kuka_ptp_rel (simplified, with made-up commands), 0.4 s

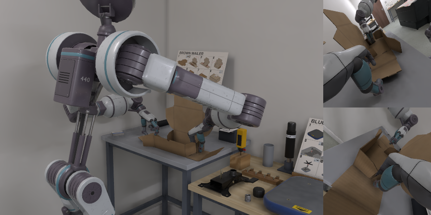R joints 79 34 -89 90 88 -42 -50, 670 14 23, 19 1 -98, -7 100 0, 0, tips 20 45 153, 27 62 153, 6 63 152. L joints 41 43 -19 73 95 -86 -84, 654 381 31, 2 -21 -98, -9 97 -21, 36, tips 24 -19 139, 23 -96 141, 9 -54 93. Torso joints 531. Base. Camera -732 -1121 637, 69 70 -21, 71 -70 0

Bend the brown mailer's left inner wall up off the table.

L: PTP_REL {A1 0.10, A2 0.22, A3 0.14, A4 1.31, A5 0.07, A6 -0.14, A7 1.32}
L: GRIP(32.0)
L: SET_thumb({thumb_x -0.7, thumb_y -2.0, thumb_z -0.3})
